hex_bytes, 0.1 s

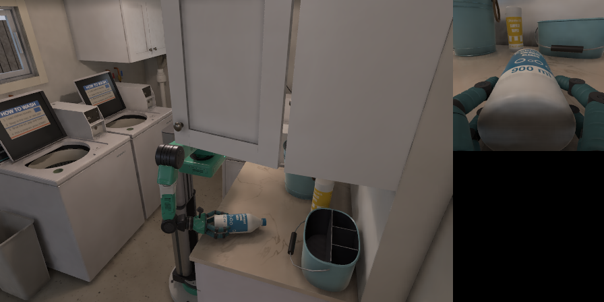R -10 867 970, 99 12 8, 8 0 -100, 68, tips 19 -44 146, 18 41 146, -18 40 146, -18 -44 147. Camera 909, 0 45 89, 100 1 0

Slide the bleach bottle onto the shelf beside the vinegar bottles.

85C8037F17FF8267F8936800800800800800800800800800800800800
